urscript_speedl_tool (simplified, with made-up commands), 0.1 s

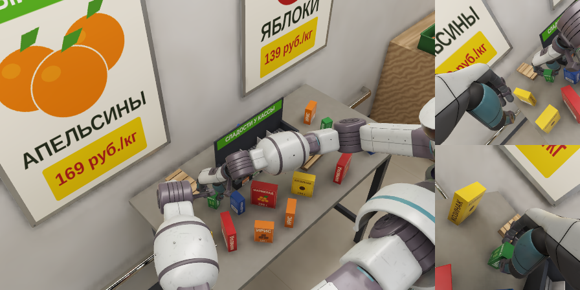R -84 1266 1007, 3 100 9, -89 -2 46, 33, tips 21 31 153, 33 85 155, 9 85 154. L -181 1067 781, 0 100 0, 41 0 -91, 20, tips 21 -38 153, 34 -78 154, 9 -79 155. Base. Camera 1338, -4 70 71, 100 5 0

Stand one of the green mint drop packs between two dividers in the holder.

right: speedl(in_tool([-0.090, 0.005, -0.102, -0.04, 0.00, -0.48]), a=5)
right: rq_move(215)
right: set_thumb([0.000, 0.000, 0.000])
right: set_index([0.000, 0.000, 0.000])
right: set_middle([0.000, 0.000, 0.000])
left: speedl(in_tool([0.000, 0.000, 0.000, 0.00, 0.00, 0.00]), a=5)
left: rq_move(212)
left: set_thumb([0.000, 0.000, 0.000])
left: set_index([0.000, 0.000, 0.000])
left: set_middle([0.000, 0.000, 0.000])
set_base([0.000, 0.000, 0.00])
